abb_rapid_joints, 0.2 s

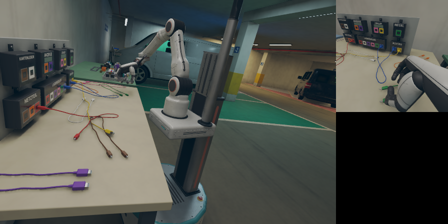R joints 84 21 105 -105 -91 124, 278 -399 935, 14 50 -86, 98 -21 3, 10, tips 24 44 155, 25 89 157, 9 62 105, -14 57 94, -30 56 85. Torso joints 448. Base. Camera 654 871 1210, -50 -81 -31, -86 47 18
MoveAbsJ [84.5,20.8,105.3,-105.3,-91.4,123.8], vmax, fine, tool0;
g_MoveTo 10.5;
Set_thumb [24.0,43.8,154.7];
Set_index [25.1,89.0,157.0];
Set_middle [9.1,62.1,104.9];
Set_ring [-14.3,56.8,93.9];
Set_little [-30.3,55.6,84.5];
Set_torso [448.0];
Set_base [0.0,0.0,0.0];

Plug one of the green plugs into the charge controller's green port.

MoveAbsJ [83.0,28.8,94.9,-107.7,-103.3,123.6], vmax, fine, tool0;
g_MoveTo 10.1;
Set_thumb [24.0,43.6,154.7];
Set_index [24.3,89.4,156.5];
Set_middle [9.1,61.9,104.8];
Set_ring [-14.4,56.8,94.0];
Set_little [-29.9,55.7,84.5];
